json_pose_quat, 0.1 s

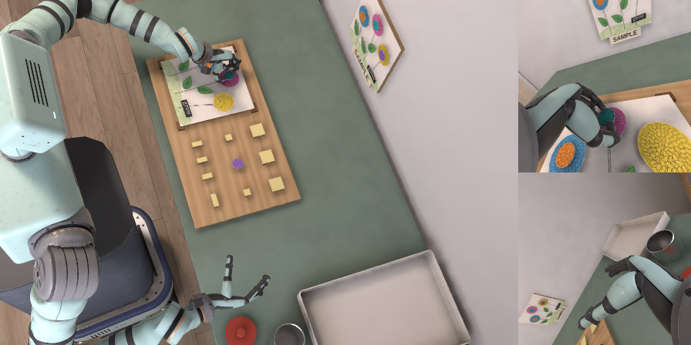R 370 -328 202, 73 68 5, 64 -67 -38, 81, tips 13 -10 103, 18 89 104, 3 90 105. L 563 239 44, 15 -40 -91, -94 -35 0, 15, tips 14 -19 90, 15 -56 92, 5 -37 58. Base. Camera 181 -541 1465, 22 31 -92, 92 -39 9
{"right": {"position": [0.370, -0.328, 0.202], "rotation": [0.390, -0.679, -0.120, -0.610], "gripper": 0.081, "thumb": [0.013, -0.010, 0.103], "index": [0.018, 0.089, 0.104], "middle": [0.003, 0.090, 0.105]}, "left": {"position": [0.563, 0.239, 0.044], "rotation": [0.123, 0.801, -0.558, 0.179], "gripper": 0.015, "thumb": [0.014, -0.019, 0.090], "index": [0.015, -0.056, 0.092], "middle": [0.005, -0.037, 0.058]}, "base": [0.000, 0.000, 0.000]}

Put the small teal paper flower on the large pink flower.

{"right": {"rotation": [0.390, -0.678, -0.121, -0.611]}, "left": {"position": [0.563, 0.240, 0.042], "rotation": [0.123, 0.805, -0.558, 0.161], "gripper": 0.013, "thumb": [0.014, -0.020, 0.090], "index": [0.015, -0.055, 0.091], "middle": [0.005, -0.037, 0.059]}}
